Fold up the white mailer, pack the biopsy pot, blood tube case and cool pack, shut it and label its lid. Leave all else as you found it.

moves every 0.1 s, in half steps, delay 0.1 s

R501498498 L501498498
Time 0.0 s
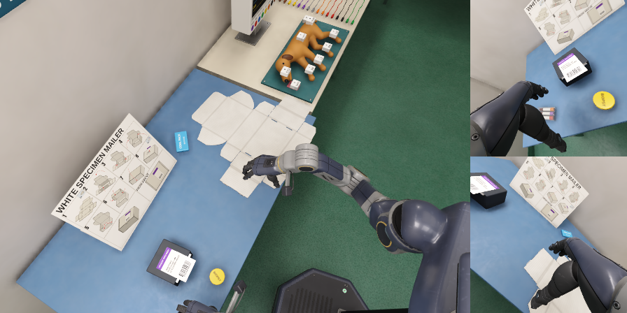C561 R523733360500600500405500531096t515488623i521606624m504606625r487607622l472604602e604734359 L475742258500600500595500469096t515512623i521394624m504394625r487393622l472396602e540750220

B500498500
B499493499
B499485497
B498477495
L505498504 B497470494
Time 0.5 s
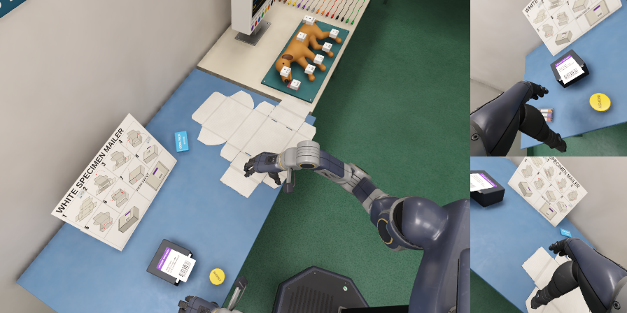C561 R525732364500600500405500532096t515488623i521606624m504606625r487607622l472604602e605734362 L477742262500600500595500468096t515512623i521394624m504394625r487393622l472396602e541749223

B496464493
B496458491
B496453490
B495448490
B494444489
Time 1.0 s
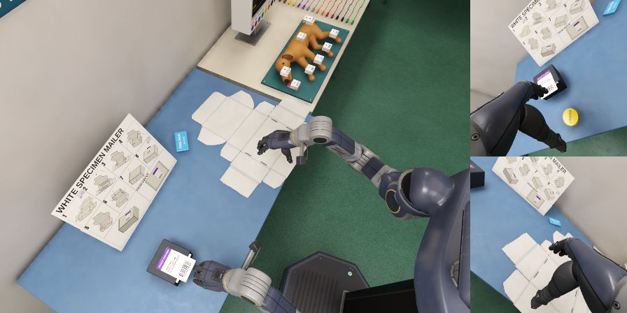C561 R538733388500600500406500535096t515488623i521606624m504606625r487607622l472604602e617734382 L487742288500600500594500465096t515512623i521394624m504394625r487393622l472396602e549750244

B494441488
B494438487
B494436487
B494435487
B493435487
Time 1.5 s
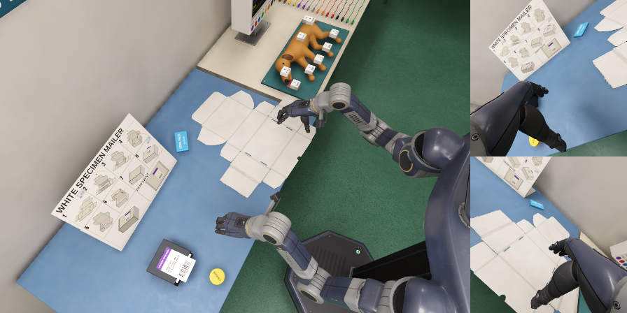C561 R559733423500600500408500539096t515488623i521606624m504606625r487607622l472604602e638734412 L504742325500600500592500461096t515512623i521394624m504394625r487393622l472396602e563750278

B493435487
B494437487
B494440487
B494443488
R499498494 B495446489
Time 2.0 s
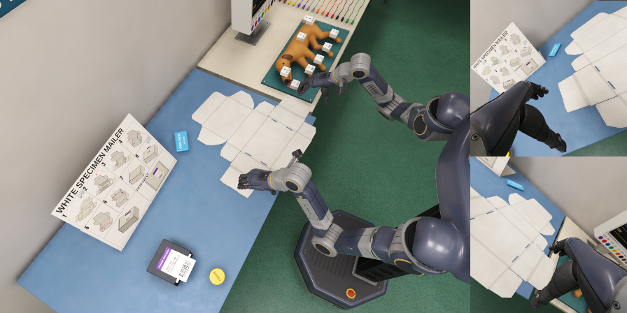C561 R583733457500600500410500544096t515488623i521606624m504606625r487607622l472604602e661734442 L522742362500600500590500456096t515512623i521394624m504394625r487393622l472396602e580750312

B496451490
B496457491
B496463493
B497469494
B498475495
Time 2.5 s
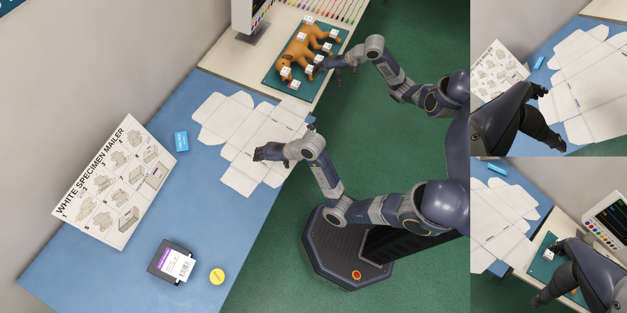C561 R601733482500600500412500547096t515488623i521606624m504606625r487607622l472604602e681734467 L537742389500600500588500453096t515512623i521394624m504394625r487393622l472396602e594750340

B498482496
B499490498
hold
hold
hold
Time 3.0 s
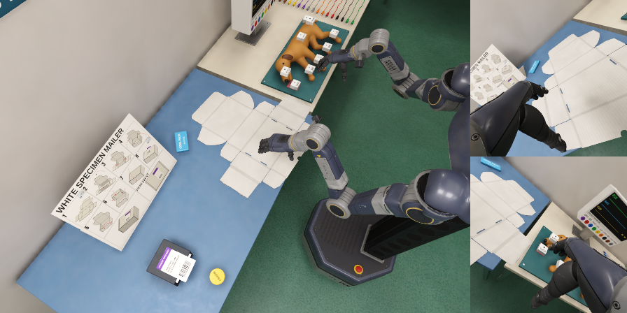C561 R605733486500600500412500548096t515488623i521606624m504606625r487607622l472604602e684734471 L540742394500600500588500452096t515512623i521394624m504394625r487393622l472396602e597750345

hold
hold
hold
hold
hold
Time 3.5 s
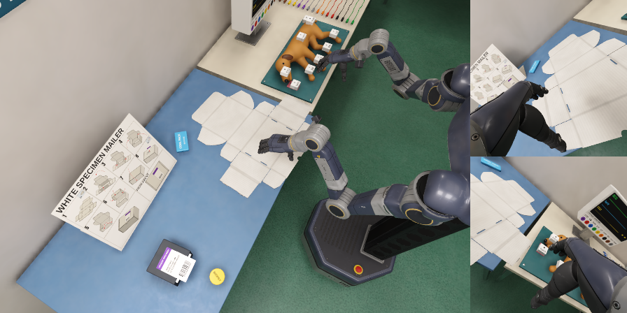C561 R605733487500600500412500548096t515488623i521606624m504606625r487607622l472604602e685734471 L540742394500600500588500452096t515512623i521394624m504394625r487393622l472396602e597750345

hold
R501506498e499506502 L501506498e500506500
R501520498e499520502 L501520498e500520500
R501534498e498536499 L501536498e500534500
R500540497e498540499 L500540497e500540500
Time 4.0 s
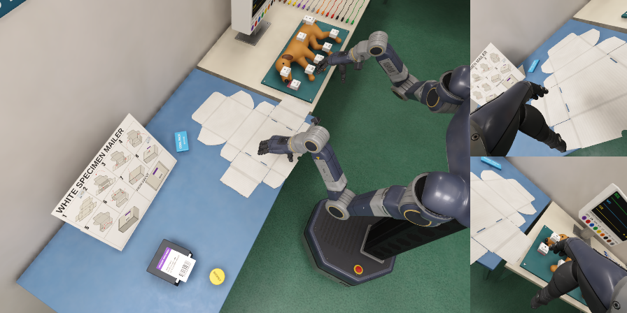C561 R605737487500600500412500548096t515488623i521606624m504606625r487607622l472604602e685739471 L540747394500600500588500452096t515512623i521394624m504394625r487393622l472396602e597754345

R500534497e497538503 L501536496e499538502
R503522497e497526503 L503524497e496528502
hold
hold
L500498497
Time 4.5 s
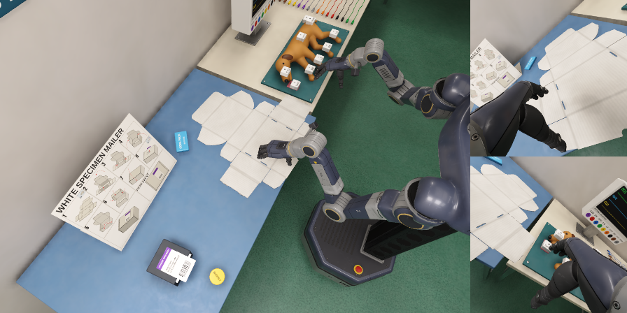C561 R605743486500600500412500548096t515488623i521606624m504606625r487607622l472604602e684744471 L540752394500600500588500452096t515512623i521394624m504394625r487393622l472396602e597760345

hold
hold
Lt502499500i500499499
Lt527482502i501494497m500494499r500498500
Lt554452492i503477488m500480496r499489496l498497498
Lt556424473i504470481m500466488r497476488l495493495
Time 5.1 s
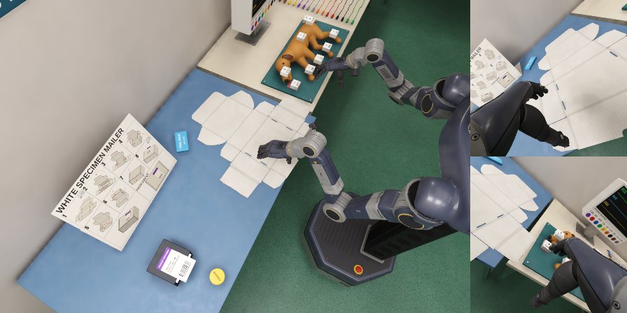C561 R605743486500600500412500548096t515488623i521606624m504606625r487607622l472604602e685744471 L540752394500600500588500452096t531503625i522391622m504390625r487392621l472396602e597760345

Lt525412455i504474480m500467484r496472483l491486489
Lt489428459m500479486l490484486
Lm500490491r498488490l493489489
Lt488487492m501494495r499493494l497496495
Lt493500504i501505505m500513510r500501501l499500499
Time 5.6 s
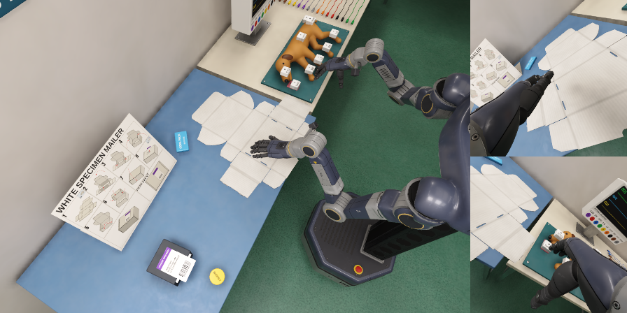C561 R605743486500600500412500548096t515488623i521606624m504606625r487607622l472604602e685745471 L540752394500600500588500452029t561399576i526360601m504352607r483360602l461381590e597760345

Lt493509512i502516514m500564520r502542520l501515510
Lt486515516i503522517m501603490r506591505l509556511
Lt478519513i502523515m501588446r507596459l516579482
Lt480513508i501515508m502543440r504559441l514560456
Lt487506502i500509504l510524455
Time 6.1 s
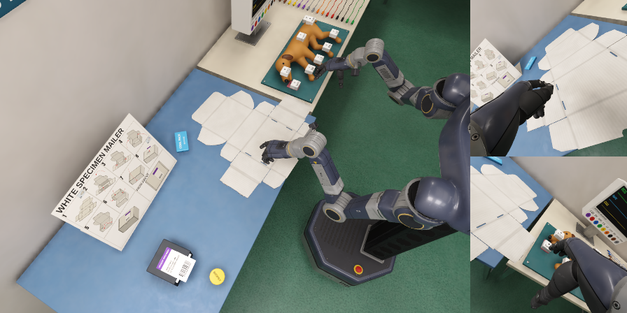C561 R605743486500600500412500548096t515488623i521606624m504606625r487607622l472604602e685745471 L540752394500600500588500452000t540416593i529385619m505459584r489460589l471454591e597760345

Lt496503500m500500491l503502477
Lt499503500m500500497r500499494
Rt502501500i500502499 Lr500498496l500499497
Rt527518502i501506497m500506499r500502499
Rt554548492i503523487m500519496r499511496l498503498
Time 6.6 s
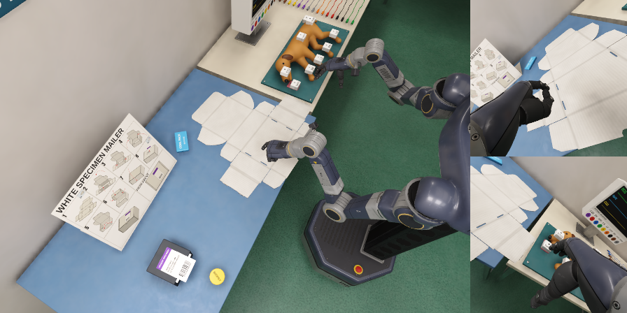C561 R605743486500600500412500548096t517489623i521605624m504606625r487607622l472604602e685745471 L540752394500600500588500452000t533422594i529390622m506460564r490462559l478463555e597760345

Rt556576473i505533478m500534487r497525488l495508495
Rt525588455i505533475m500534484r496528483l491514489
Rt489572459i503521480m501526482r497519487l490516486
Ri501509491m501512489r498510492l494509490
Rt489513492i500501499r499506495l497505494
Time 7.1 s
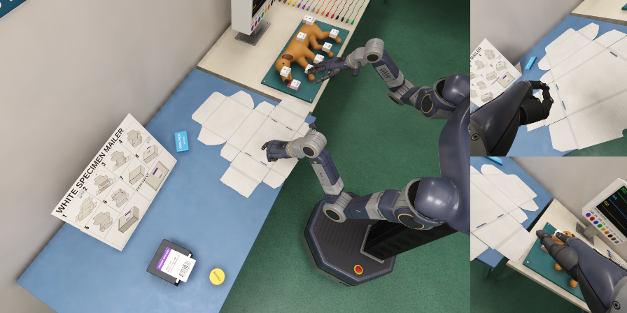C561 R605743486500600500412500548036t569594579i526641600m504649606r484637605l462619591e685745471 L540752394500600500588500452000t533422595i529390622m506460564r490462559l478462555e597760345

Rt493500503i501497503m500486511r500498502l499502497
Rt493491511i502484514m500430522r502458519l501486510
Rt485485516i502475518m500395489r506409502l509443513
Rt478481514i502479514m501412450r506407461l515421483
Rt479488508i501488507m500459441r504444439l514438453
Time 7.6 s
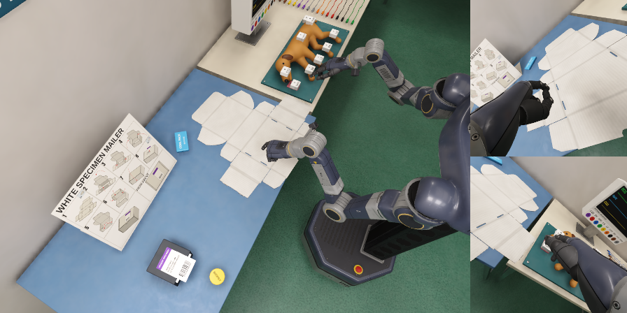C561 R605743486500600500412500548000t549590590i528622615m505560613r488570617l467580608e685745471 L540752394500600500588500452000t533422595i529390622m506460564r490462559l478462555e597760345

Rt488493502i500492504r501486455l509476455
Rt496497501i500493503l503498479
Rt500497501m500500497r500501495l501500494
R500498497i500498501r500500498
R493496496500496503500t500498500m500500499l501500498
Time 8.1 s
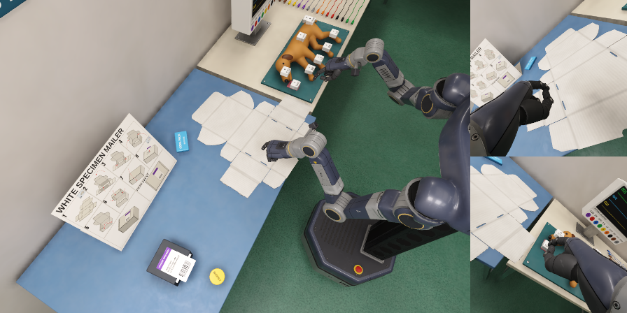C561 R605743486500600500412500548000t533579595i529610621m505540565r490538559l478536557e685745471 L540752394500600500588500452000t533422595i529390622m506460564r490462559l478462555e597760345

R482494493501490506500l500500498e482510493
R471492492501484508500e467520483
R459492490503478513500l500501499e456528474
R450496485503474515500e448534465
R447502482502472517500e445538457
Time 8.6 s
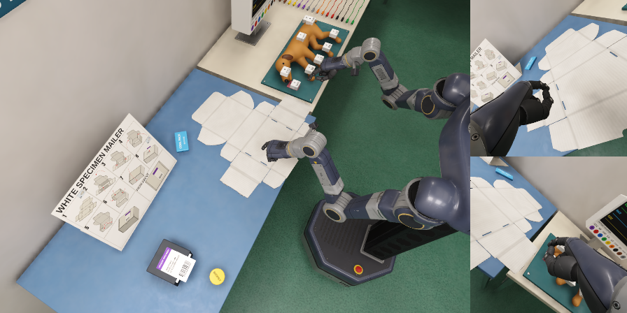C561 R597742485492600500406493535000t533578594i529610621m505540564r490538558l478537555e678748468 L540752394500600500588500452000t533422595i529390622m506460564r490462559l478462555e597760345

R447512482502470520500e445538447
R450524479503470518500e448540437
R455538479503470515500e455536432
R462552477503472513500e465532430
R471560476504476511500e476530431
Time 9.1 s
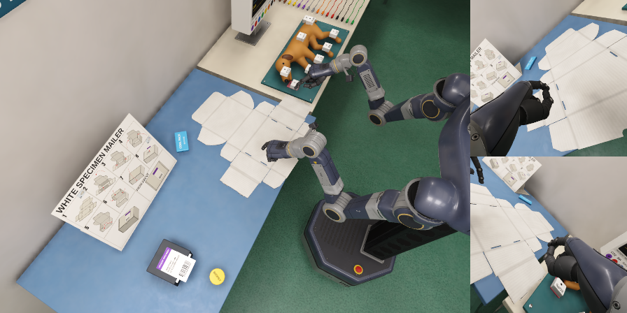C561 R582748480477597497403477507000t533578594i529610621m505540564r490538558l478537555e664758453 L540752394500600500588500452000t533422595i529390622m506460564r490462559l478462555e597760345

R479564478505480507500e485526436
R487564479505484504500e492520444
R492556481505488504500e498516455
R500544484504490501500e501512467
R500528490503494500500e500506482
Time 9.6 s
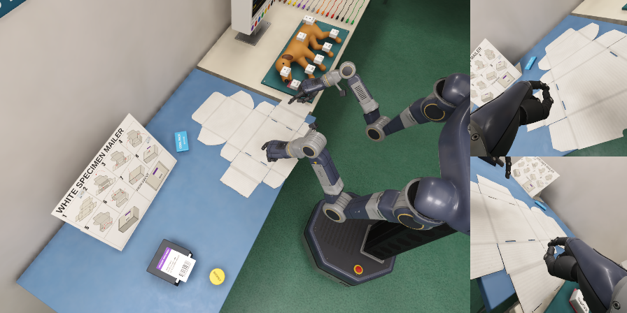C561 R577765474473596496404472490000t533578594i529610621m505540564r490538558l478537555e660765436 L540752394500600500588500452000t533422595i529390622m506460564r490462559l478462555e597760345

R499510494e499502492
hold
hold
R503498500
hold
hold
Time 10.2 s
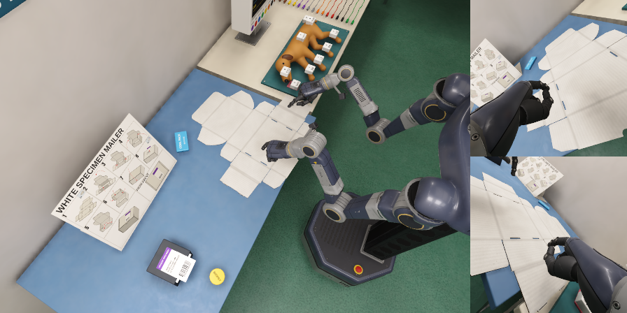C561 R577768474473596497405473488000t533578594i529610621m505540564r490538558l478537555e660766434 L540752394500600500588500452000t533422595i529390622m506460564r490462559l478462555e597760345

R503496497
hold
hold
L503510515505514504500
L505524535511530509500
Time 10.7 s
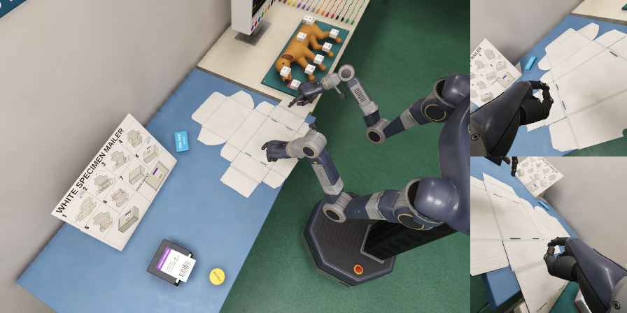C561 R577768473473596497405473488000t533578594i529610621m505540564r490538558l478537555e660766434 L540753396499600501586501448000t533422595i529390622m506460564r490462559l478462555e598760344

L506536549514542514500
L506540556517550517500
L506542559520554516500
L506542559520552516500
L505536548517544514500
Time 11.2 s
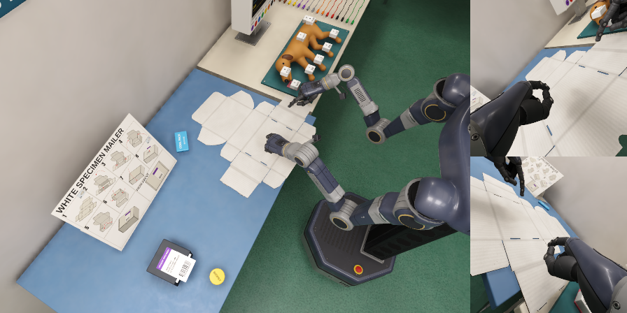C561 R577768473473596497405473488000t533578594i529610621m505540564r490538558l478537555e660766434 L541763410490598517557520420000t533422595i529390622m506460564r490462559l478462555e604764339

L504528537512534510500
L503516521508520506500
hold
hold
hold
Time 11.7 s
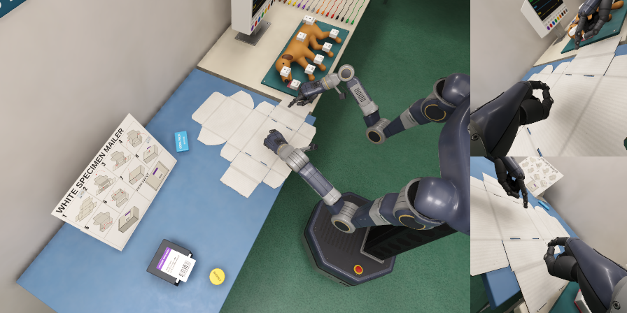C561 R577768473473596497405473488000t533578594i529610621m505540564r490538558l478537555e660766434 L542768418489596527537529412000t533422595i529390622m506460564r490462559l478462555e605765337

hold
hold
L503496497
hold
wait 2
R501526498 L501526498
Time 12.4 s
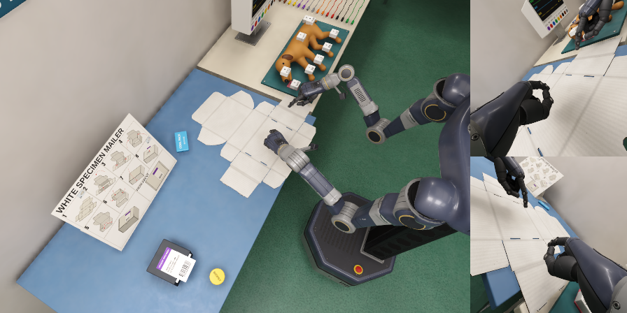C561 R577768473473596497405473488000t533578594i529610621m505540564r490538558l478537555e660766434 L542768417489596527537529412000t533422595i529390622m506460564r490462559l478462555e605765336

R501552498 L501552498
R501560498 L501560498
R501554498 L501554498
R501542498 L501542498
R501526498 L501526498
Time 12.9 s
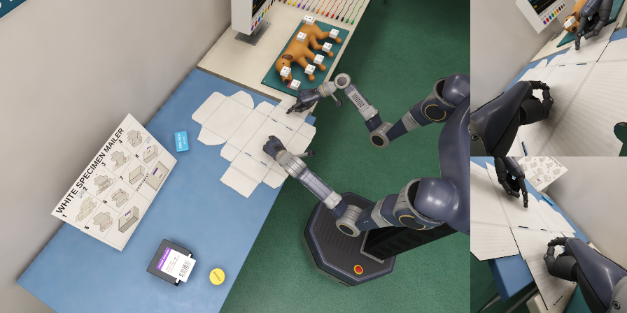C561 R577781473473596496405473488000t533578594i529610621m505540564r490538558l478537555e664767430 L542781417489596527538529412000t533422595i529390622m506460564r490462559l478462555e610767334

R503514497 L501514498
R501512498
R498510499500498497500i500496501 L500510500
Ri500495502
Ri500495502 Li499503501
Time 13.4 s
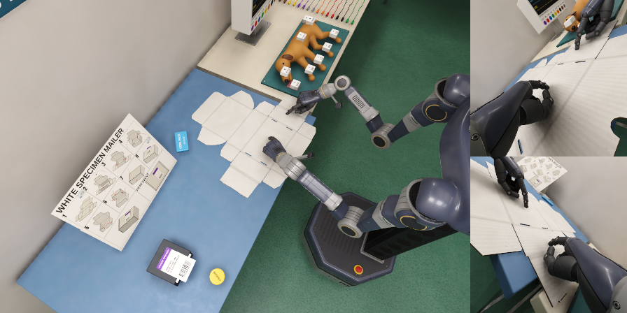C561 R578782473471596496405470488000t533578594i529613620m505540564r490538558l478537555e665768429 L542782417488595529537531413000t533422595i529388621m506460564r490462559l478462555e611768333

hold
R501506498i500494502 L502514501i499504501
R503504497i500494503 L503518500
R511504493 L514516493i499505502
R520504488501498496500i500493503 L526514488494498498500i499505502
R531504484501496496500i501493503 L541512482494496498500i499509504
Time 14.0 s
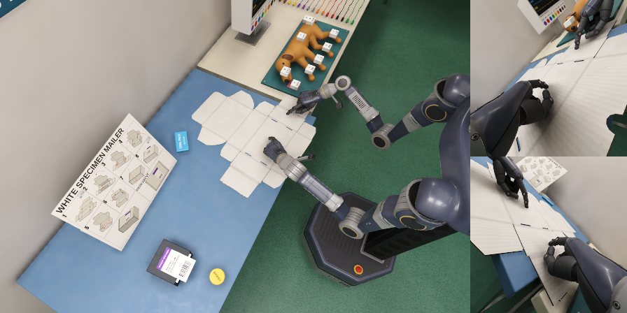C561 R579782473471596496405471488000t533578594i528614620m505540564r490538558l478537555e665768428 L543783416488595529538532413000t533422595i528384619m506460564r490462559l478462555e612768332

R539504480501494496500 L553510476494496498500i500511504
R545504477501492496500i501492503 L563510471494494498500i501512505
R547504477500490497500 L568510468494494498500i501514505
R550504477500490497500 L571510467494494498500i502514505
R550506477501490496500i500492503 L569510466494494498500i502515506
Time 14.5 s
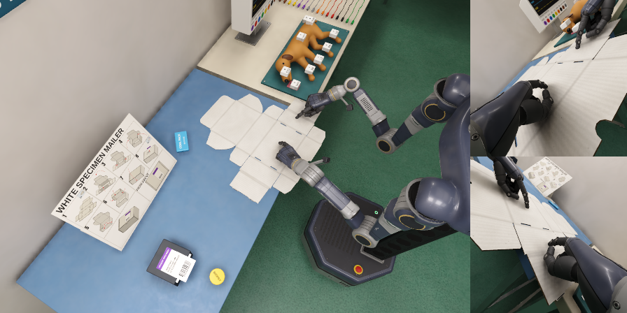C561 R589782468471596495406471482000t533578594i529612621m505540564r490538558l478537555e671770423 L557783410486595528544532416000t532422594i527384619m506460564r490462559l478462555e624770324

R546506478501492496500i500491503 L562512468494496498500i502516506
R541506479 L554512475495498496500i502515505
R532506483501496496500 L541512482i501516505
R521506487i500491502 L527512486i501517505
R512506492i500490502 L515514491i501517505
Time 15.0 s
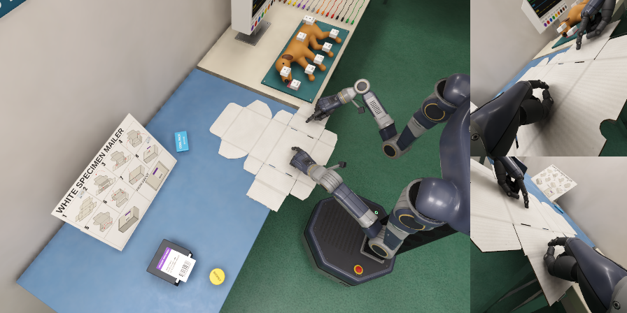C561 R599782463471596494407471478000t533578594i529611621m505540564r490538558l478537555e676770417 L569783403485595528547532418000t533422595i529387620m506460564r490462559l478462555e638770315

Li500517505
Ri500490503 Li500517505
Ri500489503 Li500518505
R503502500 Li499518506
R500480503 L503514497497504500500
R495454506i499489503 L500516497500506503500i499519506
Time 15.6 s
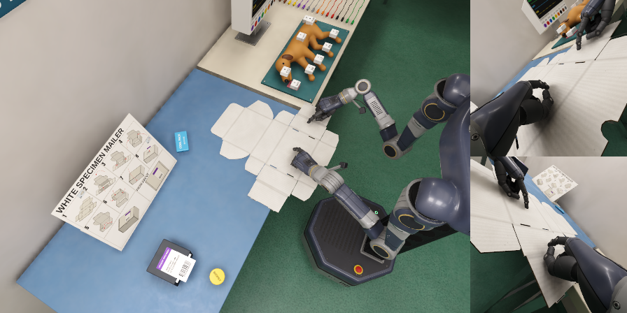C561 R600780463472596493407472478000t533578594i529604622m505540564r490538558l478537555e676770418 L570783403484594530546534418000t533422595i530389621m506460564r490462559l478462555e639769314

R479432516500498500500i499497502 L497516497503508503500
R462426531i500505499 L497516497503506503500
R447446549499496502500i500508498 L498516496504504508500
R435468563499494504500i500508498 L500518497504502517500i498515503
R430478567499494504500 L501518498508502522500
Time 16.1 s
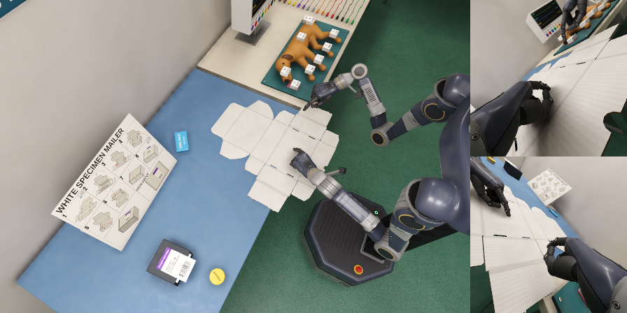C561 R590766472472596492408471475000t533578594i529606622m505540564r490538558l478537555e665767431 L568783404478590538540544420000t533422594i530393623m506460564r490462559l478462555e642769312

R429482568499494504500 L501518498509502523500i497514503
R429486568501494506500 L500518497509500523500i498511502
R431496565501494506500 L500518497511500522500t500503504i498510502
R445530548501496506500 L498518499512500523500t501504505i498506501
R463562526 L497518500511500524500t501505505i499503501
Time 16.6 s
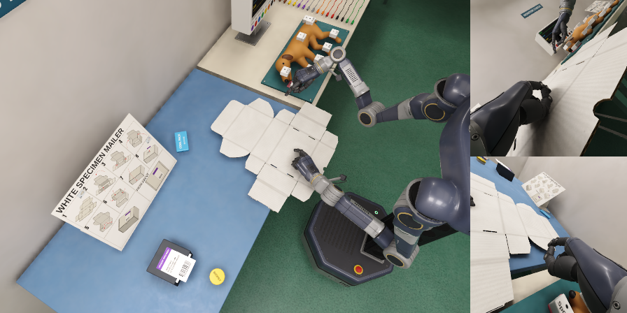C561 R571764490469594489411467470000t533578594i528610622m505540564r490538558l478537555e650756449 L568784405460577549528562426000t532419591i528399624m506460564r490462559l478462555e647766306

R475562503500498503500 L498516499508500519500t501505506i499501500
R480548484499494504500 L497516497504500514500t501506506i499501500
R483540476499494504500 L497516497503498513500i499500500
R478532467499492504500 L497516497502498510500t501507507e508500506
R464518452498486509500 L496514499i499499500
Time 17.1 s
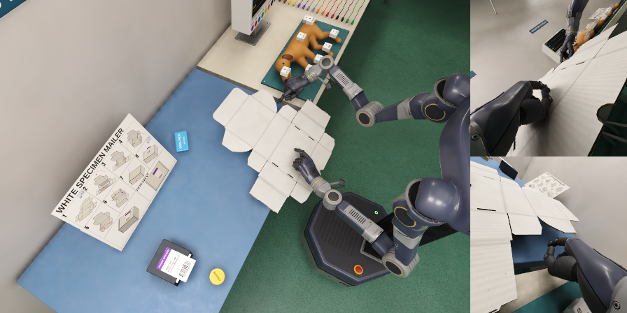C561 R564778488466593486413464466000t533578594i528609622m505540564r490538558l478537555e649755449 L567785405449566555518571432000t532419592i528396623m506460564r490462559l478462555e644765298

R451510439497482510500 L496512499t501508508
R450506435495482509500 Lt501508508i500499500
R453504441495482509500 Lt501509508
R461504450495484509500 Lt501509509i500499500
R472502464496490507500 Li500498500
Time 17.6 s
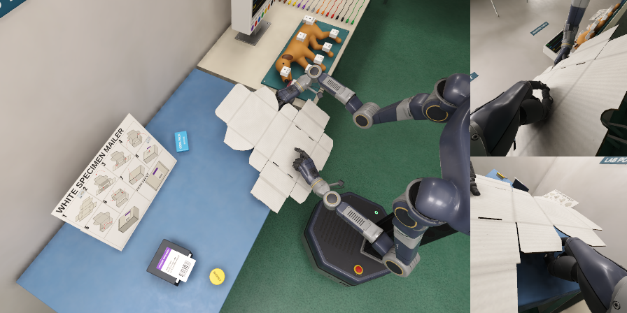C561 R551780472462589477423455454000t533578594i528609622m505540564r490538558l478537555e644754446 L567785405449565556517572433000t533421593i528393622m506460564r490462559l478462555e645765299

R488500483
R497500495500498500500 Li500499500
Li501500500
Lt500507507i501499499
hold
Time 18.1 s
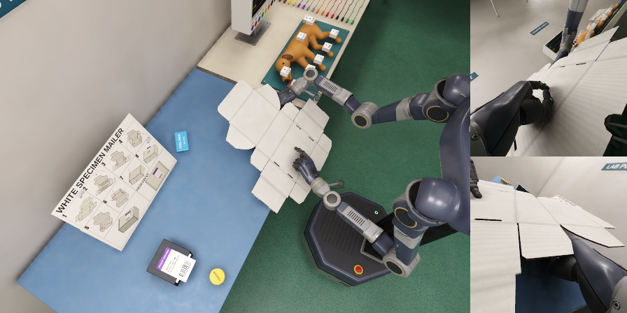C561 R548781468461588474426453452000t533578594i528609622m505540564r490538558l478537555e641752446 L567785405449565556517572433000t533422595i529390621m506460564r490462559l478462555e645765299

Li500501500
Le511502515
Lt500506506e518502522
Li500503501e518502522
Lt499506505e516502521
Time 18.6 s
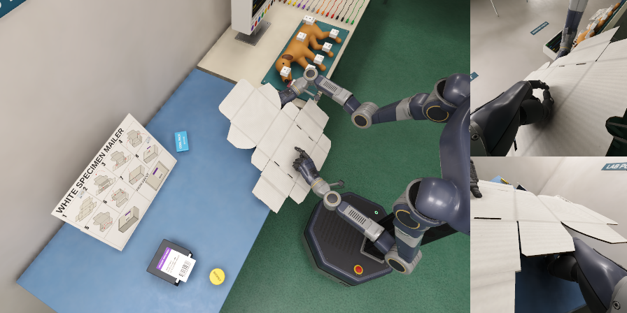C561 R548780469461588474426453452000t533578594i528609622m505540564r490538558l478537555e641752446 L567785405449565556518572433000t533423596i529388620m506460564r490462559l478462555e647765301

Le515502523
Lt499505505i500503502e515502523
Li500504502e515500523
Lt500505505e514500524
R500498500499500502500 L494508501492500494500i501504501e503502518
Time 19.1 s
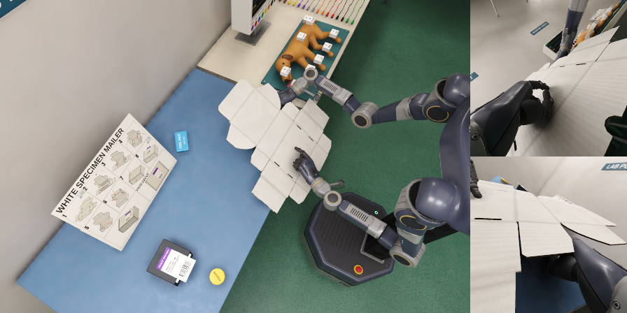C561 R549780469461588474426453452000t533578594i528609622m505540564r490538558l478537555e641753446 L567785405449565556518572433000t533423595i528389621m506460564r490462559l478462555e652765306

R500496500499502504500 L494506501487500484500e491506511
R500494497498502506500 L493504502484500479500t499504504
R500494497496502505500 L492502504482498475500
R498492499495502506500 L492504504482498472500t499502502
R498490499495502509500 L490506502480498471500i500503502
